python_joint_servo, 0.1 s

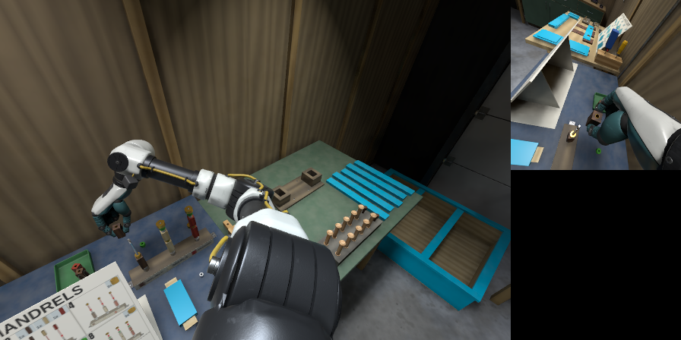R joints 16 53 97 82 -82 -22, 450 -386 1024, -14 20 -97, 81 58 0, 5, tips 15 33 124, 16 62 125, 7 45 63, -10 43 56, -22 42 50. Torso joints 446. Base. Head -79 40. Camera 8 -90 1559, 15 -75 -64, -98 -20 0
arm.servo_j([0.276, 0.917, 1.688, 1.439, -1.435, -0.383])
arm.gripper.move(0.005)
arm.move_thumb(0.015, 0.033, 0.124)
arm.move_index(0.016, 0.062, 0.125)
arm.move_middle(0.007, 0.045, 0.063)
arm.move_ring(-0.010, 0.043, 0.056)
arm.move_little(-0.022, 0.042, 0.050)
torso.move(0.446)
base.move(0.000, 0.000, 0.000)
head.move(-1.370, 0.694)

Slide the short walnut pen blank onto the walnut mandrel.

arm.servo_j([0.304, 0.949, 1.698, 1.556, -1.539, -0.500])
arm.gripper.move(0.000)
arm.move_thumb(0.018, 0.049, 0.119)
arm.move_index(0.018, 0.047, 0.120)
arm.move_ring(-0.010, 0.044, 0.055)
head.move(-1.368, 0.694)
